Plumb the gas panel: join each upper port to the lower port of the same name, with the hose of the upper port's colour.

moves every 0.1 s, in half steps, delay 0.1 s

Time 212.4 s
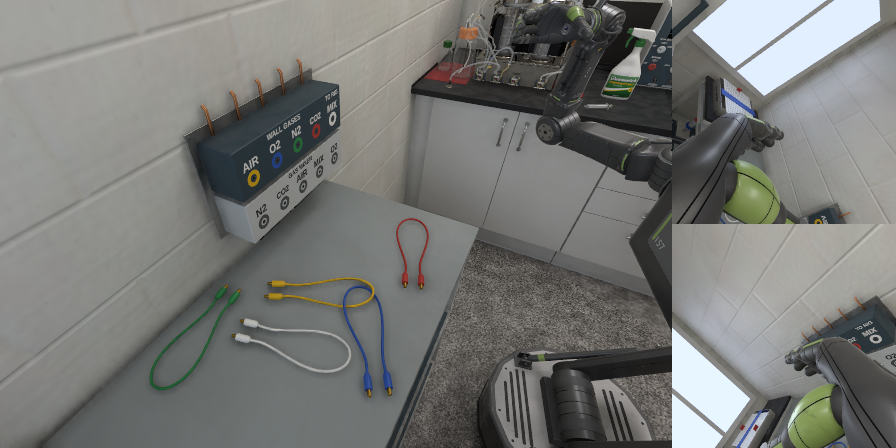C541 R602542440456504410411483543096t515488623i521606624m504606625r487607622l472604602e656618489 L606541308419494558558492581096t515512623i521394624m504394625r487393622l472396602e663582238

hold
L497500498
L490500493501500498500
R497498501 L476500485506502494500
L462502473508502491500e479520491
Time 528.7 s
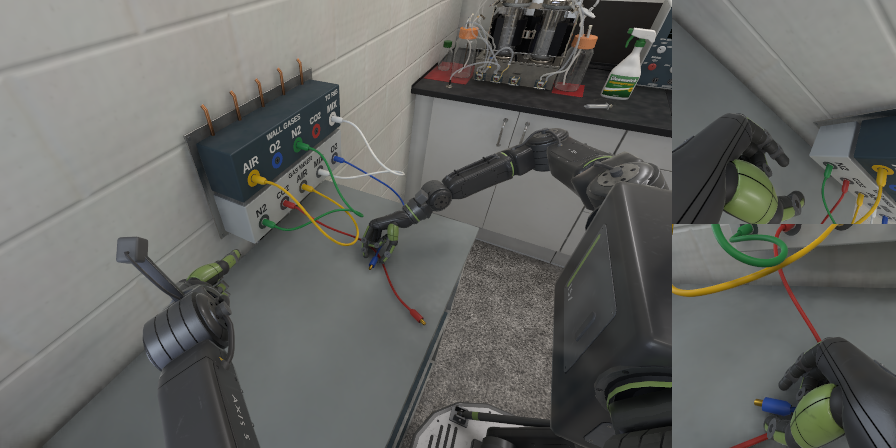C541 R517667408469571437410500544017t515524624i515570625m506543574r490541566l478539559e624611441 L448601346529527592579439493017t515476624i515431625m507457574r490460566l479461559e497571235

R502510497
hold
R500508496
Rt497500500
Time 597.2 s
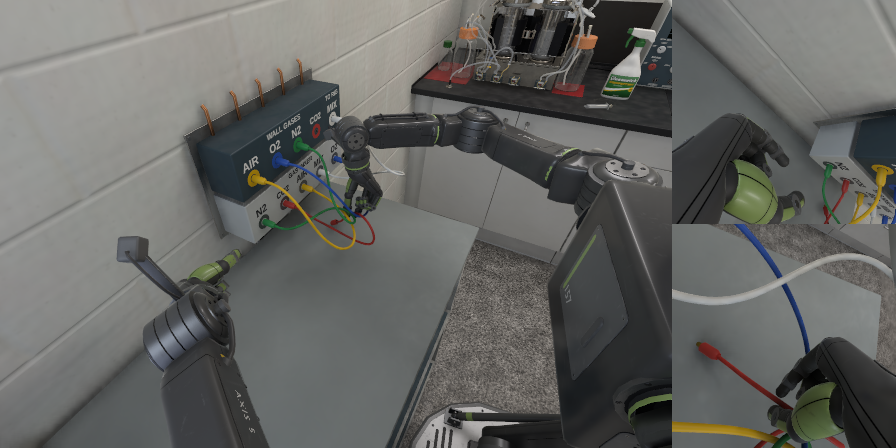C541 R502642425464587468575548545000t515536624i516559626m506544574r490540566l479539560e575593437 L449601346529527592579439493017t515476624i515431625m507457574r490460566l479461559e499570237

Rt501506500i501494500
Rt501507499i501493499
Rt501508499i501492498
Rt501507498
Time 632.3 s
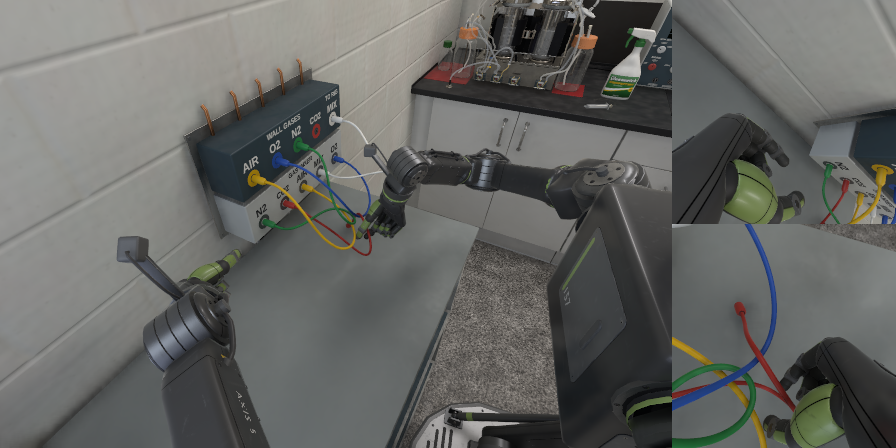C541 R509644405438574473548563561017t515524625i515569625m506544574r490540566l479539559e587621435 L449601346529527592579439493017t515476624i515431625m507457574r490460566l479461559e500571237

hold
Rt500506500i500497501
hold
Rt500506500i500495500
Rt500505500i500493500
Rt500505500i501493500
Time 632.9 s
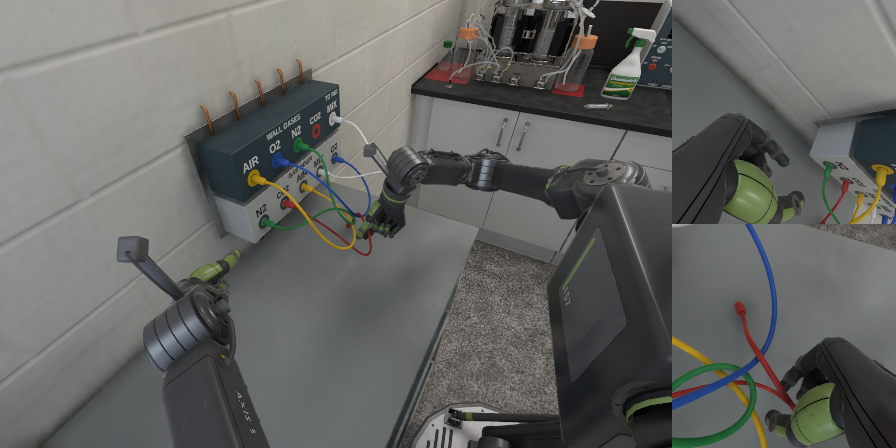C541 R509644405438574473549563561007t515531625i515563626m506544574r490540566l479539559e587621435 L449601346529527592579439493017t515476624i515431625m507457574r490460566l479461559e500571237

Rt500505500i501494500
Rt500505500i501493500
Rt499505500i500493500
Rt500505499i501493499
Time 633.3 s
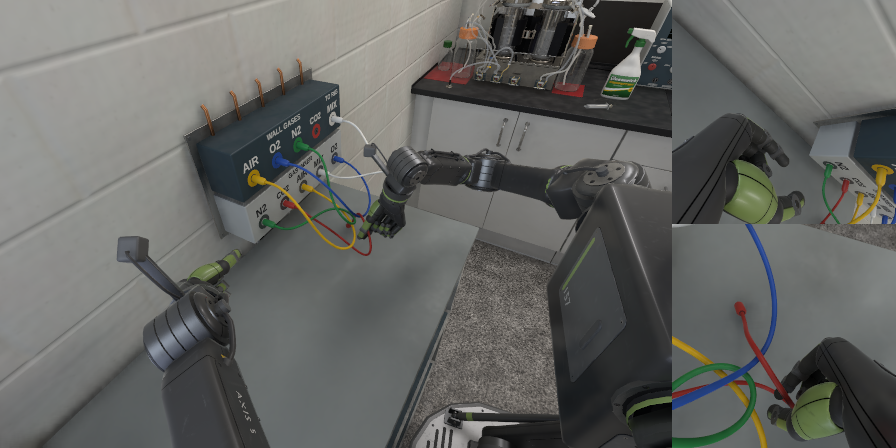C541 R509644405438574473548563561000t515537625i516556626m506544574r490540566l479539559e587621435 L449601346529527592579439493017t515476624i515431625m507457574r490460566l479461559e500571237

Rt500506500
Rt501505498i501493498
Rt501512496i502487496m500500497r500500498l500501498
Rt500504498i500494498r500500497l501500497
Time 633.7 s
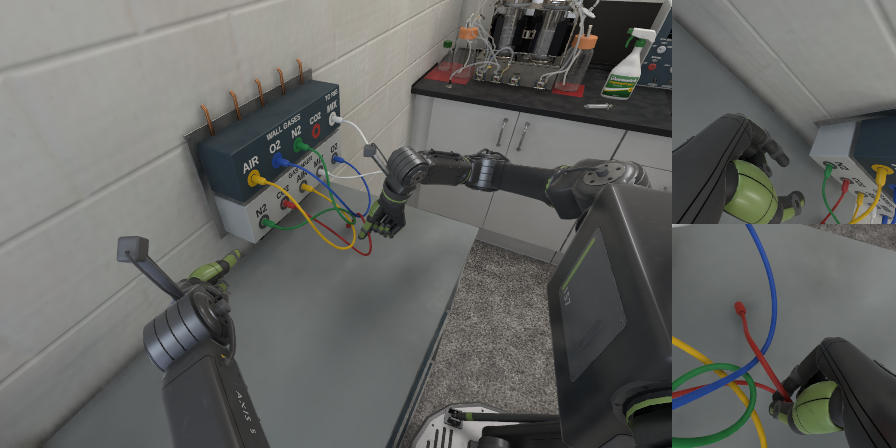C541 R509644405438574473548563561000t515541625i517552626m506544574r490540566l478539559e587621435 L449601346529527592579439493017t515476624i515431625m507457574r490460566l479461559e500571237

Rt501511496i502488495m500500497r500500497l501500497
Rt502518493i503481492m500500497r500500497l501501498
Rt503520492i504480491m500500497r500500497l501501498
R504494498t502512495i502488495m500500497r500500497l500500498
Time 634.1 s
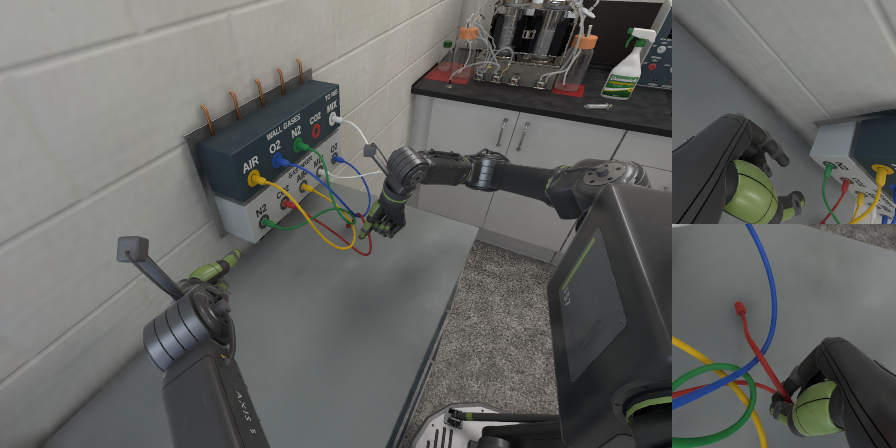C541 R509644405438574473548563561000t514541624i517550625m506544569r490540562l479540556e587621435 L449601346529527592579439493017t515476624i515431625m507457574r490460566l479461559e500571237

R506486499t502510496i502490496m500500497r500500497l500500498
R510474499t503518493i503482492m500500497r500501497l500500498
R514460500t503520492i503479490m500500497l500501498
R519446500502498501500m500500497r500501498e496472509
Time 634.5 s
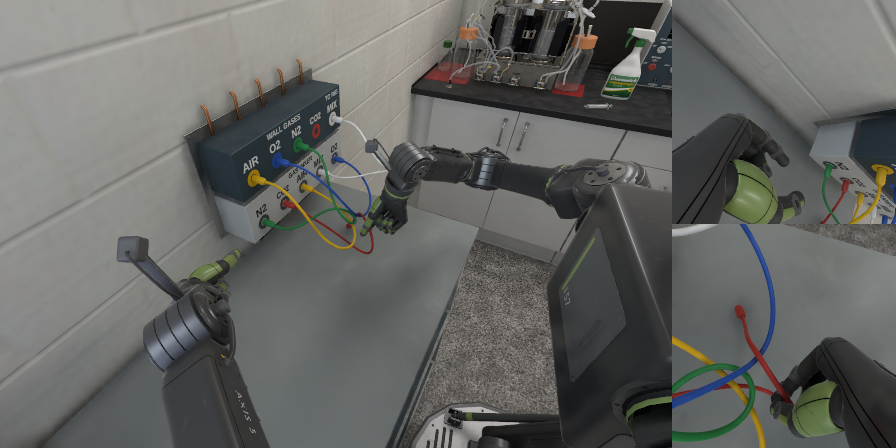C541 R510640405438574473549563561000t514541624i518550625m507544566r490540559l479540553e587620435 L449601346529527592579439493017t515476624i515431625m507457574r490460566l479461559e500571237

R522434500503496499500t503520492m500501498r500501498l500501499e500452519
R526432500504490498500l500501499e502434523
R528430501507486497500m500501499r500501499e506430523
R528430501508482495500r500501499e508432517
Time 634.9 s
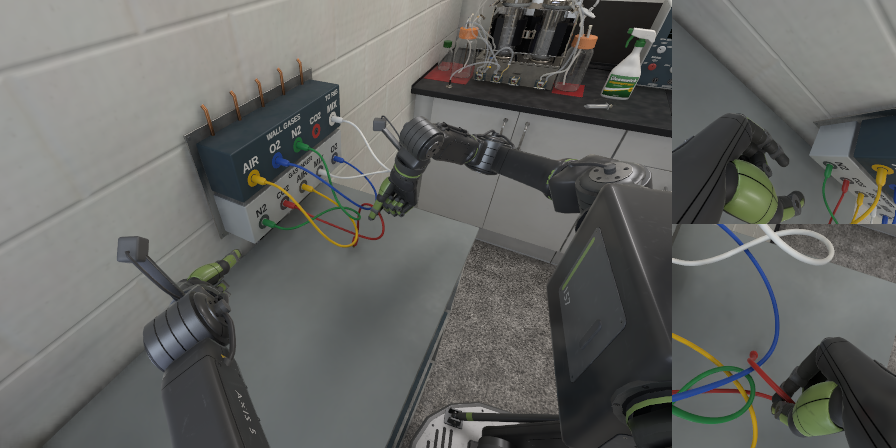C541 R515627406440575472546561565000t513542624i517550625m506545563r490541557l478541551e587610439 L449601346529527592579439493017t515476624i515431625m507457574r490460566l479461559e500571237

R528428501508480495500r499502499e509432513
R528432501508480495500e511436512
R528442501508478495500e513444509
R527450498509474497500e518448509
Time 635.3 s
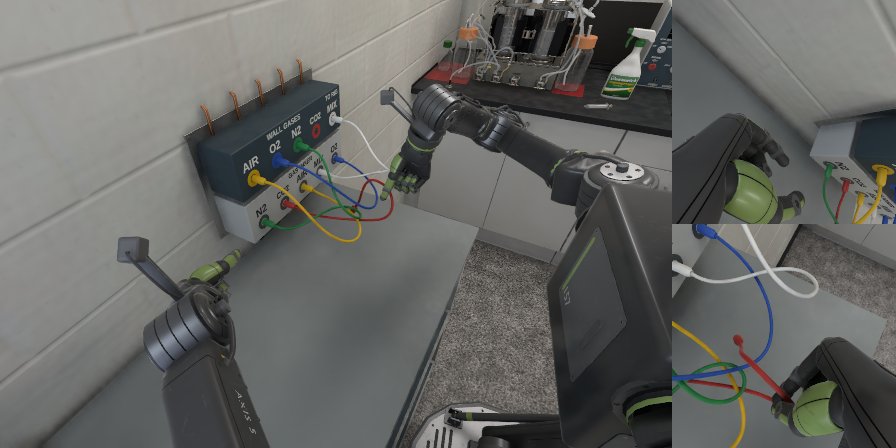C541 R522611406448579468536555575000t513541624i517550625m506545563r490543556l478542551e590593443 L449601346529527592579439493017t515476624i515431625m507457574r490460566l479461559e500572237

R526462493511470498500e521456504
R524474492511468498500e524462504
R524484489511466498500e530468505
R525488487513464499500e530474505
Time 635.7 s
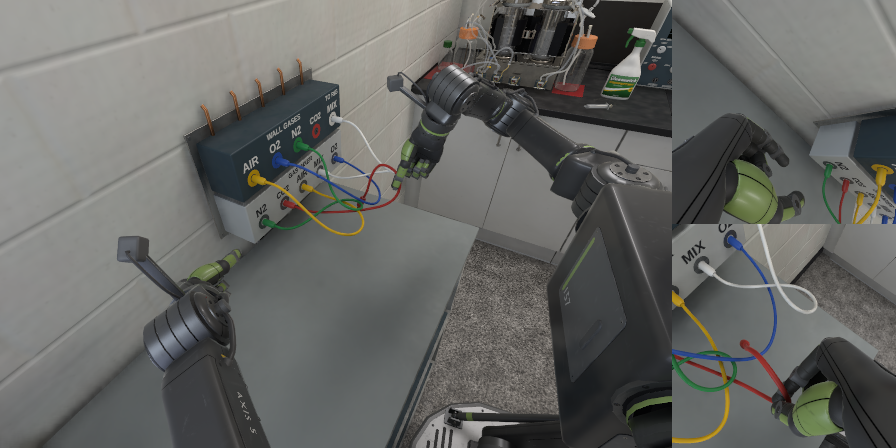C541 R526606405456582464521549585000t513541624i517550625m506545563r489543556l478542551e594586443 L449601346529527592579439493017t515476624i515431625m507457574r490460566l479461559e500571237

R525488487512462500500e531478503
R525490487512464500500e525486502
R525490487513464499500e519496503
R523490486512464500500e514498500
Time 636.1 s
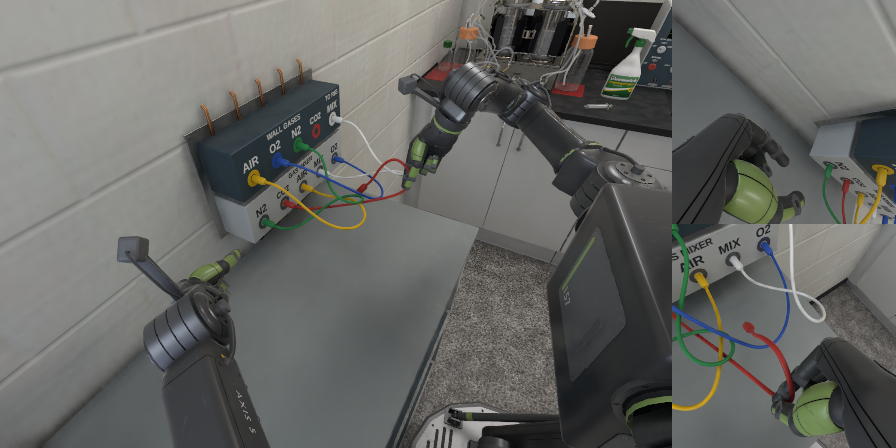C541 R532604402468586460493540592000t513542624i517550625m506545563r489543556l478542551e601581444 L449601346529527592579439493017t515476624i515431625m507457574r490460566l479461559e500571237

R520494484511464502500e518502502
R516498482509464504500e518504502
R512504482508464505500e522506502
R507508481508464505500
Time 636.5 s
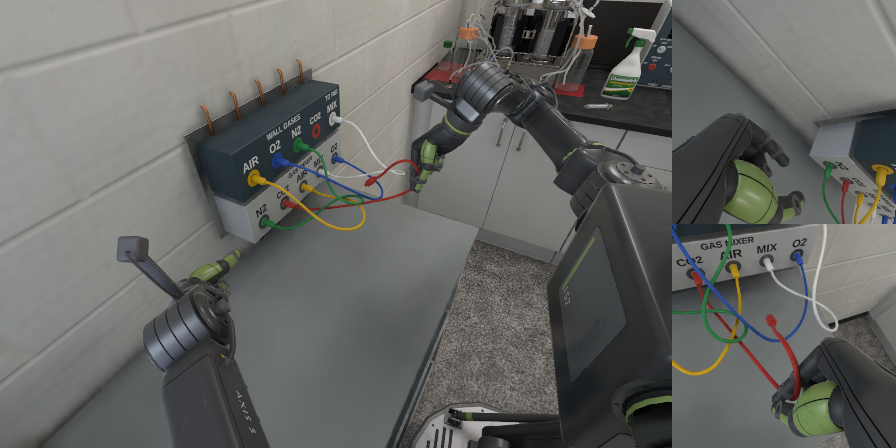C541 R535604399476588459471534590000t513542624i517550625m506545563r489543556l478542551e605581445 L449601346529527592579439493017t515476624i515431625m507457574r490460566l479461559e500571237

R506510480507462507500
R504512479506462509500
R505514477506464509500
R505512477506464509500
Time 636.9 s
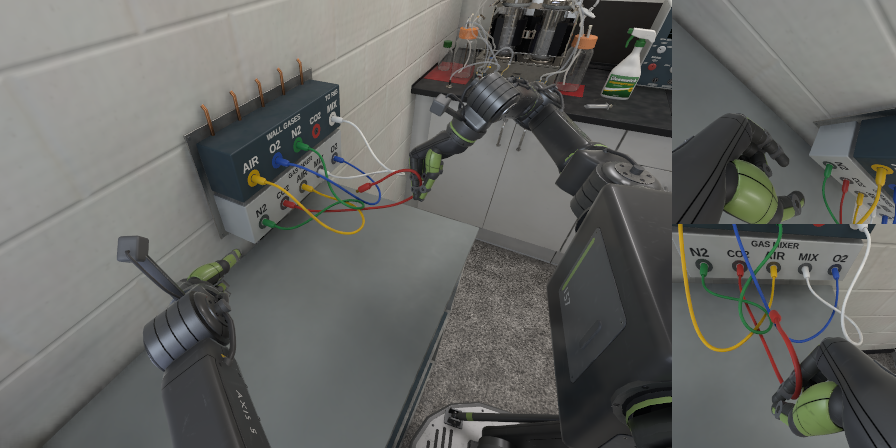C541 R536608394484589458443526578000t513542624i517550625m506545563r489543556l478542551e611584445 L449601346529527592579439493017t515476624i515431625m507457574r490460566l479461559e500571237

R504512479506464509500
R502514478506464509500
R501518477503464509500
R498524477502464511500
